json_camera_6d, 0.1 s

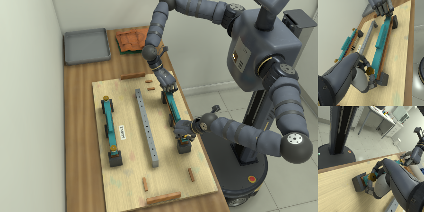R 45 -78 1468, -1 67 75, 79 47 -40, 10, tips 17 29 106, 18 64 108, 7 45 63, -10 41 57, -22 41 51. L 109 137 1277, -1 67 74, 82 43 -38, 11, tips 18 -29 107, 18 -63 108, 6 -45 63, -10 -42 56, -22 -41 51. Base. Camera 1143, 1 -67 -75
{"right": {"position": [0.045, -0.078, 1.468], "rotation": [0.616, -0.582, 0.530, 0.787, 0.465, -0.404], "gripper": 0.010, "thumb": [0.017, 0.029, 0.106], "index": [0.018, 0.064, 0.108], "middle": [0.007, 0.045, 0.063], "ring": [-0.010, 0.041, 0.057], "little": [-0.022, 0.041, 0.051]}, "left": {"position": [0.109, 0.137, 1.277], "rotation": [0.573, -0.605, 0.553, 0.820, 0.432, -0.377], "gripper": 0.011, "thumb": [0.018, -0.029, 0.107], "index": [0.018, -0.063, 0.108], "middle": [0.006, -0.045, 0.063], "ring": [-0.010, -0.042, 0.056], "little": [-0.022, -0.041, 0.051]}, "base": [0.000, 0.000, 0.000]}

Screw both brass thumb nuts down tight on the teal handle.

{"right": {"position": [0.043, -0.079, 1.469], "rotation": [0.799, -0.442, 0.408, 0.601, 0.600, -0.528], "gripper": 0.000, "thumb": [0.017, 0.032, 0.105], "index": [0.019, 0.057, 0.105], "middle": [0.007, 0.045, 0.062], "ring": [-0.010, 0.043, 0.056], "little": [-0.021, 0.041, 0.051]}, "left": {"position": [0.107, 0.139, 1.277], "rotation": [0.765, -0.472, 0.438, 0.643, 0.574, -0.507], "gripper": 0.000, "thumb": [0.017, -0.032, 0.105], "index": [0.019, -0.056, 0.105], "middle": [0.006, -0.045, 0.063], "ring": [-0.011, -0.042, 0.056], "little": [-0.022, -0.042, 0.050]}, "base": [0.000, 0.000, 0.000]}
